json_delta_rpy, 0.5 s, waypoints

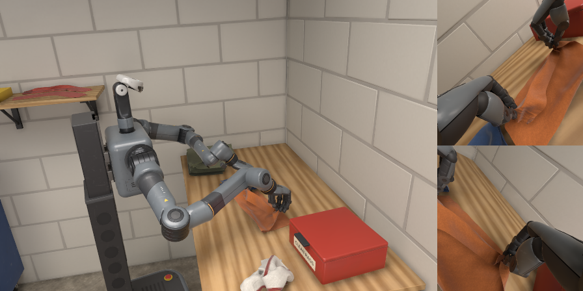R 561 -385 74, 8 2 -100, 97 22 8, 0, tips 17 38 121, 24 48 124, 6 45 123, -13 48 121. L 534 -158 72, 6 -4 -100, -93 35 -7, 0, tips 17 -39 124, 24 -53 125, 6 -51 126, -13 -48 121. Base. Camera -79 -1425 844, 33 87 -37, 92 -38 -6

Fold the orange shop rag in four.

{"right": {"position": {"x": -0.5, "y": 0.7, "z": 0.5}, "rotation": {"roll": -0.3, "pitch": 0.2, "yaw": -0.2}, "thumb": {"thumb_x": 4.8, "thumb_y": 31.7, "thumb_z": -16.9}, "index": {"index_x": -2.1, "index_y": -22.1, "index_z": -12.6}, "middle": {"middle_x": 0.0, "middle_y": -9.4, "middle_z": -5.2}, "ring": {"ring_x": -0.1, "ring_y": 0.2, "ring_z": 0.1}}, "left": {"position": {"x": 1.5, "y": 0.4, "z": 0.9}, "rotation": {"roll": 0.5, "pitch": -0.1, "yaw": 0.6}, "thumb": {"thumb_x": 6.6, "thumb_y": -41.1, "thumb_z": -23.6}, "index": {"index_x": -2.1, "index_y": 23.8, "index_z": -12.6}, "middle": {"middle_x": 0.0, "middle_y": 16.1, "middle_z": -9.1}, "ring": {"ring_x": -0.5, "ring_y": 0.1, "ring_z": 0.0}}}
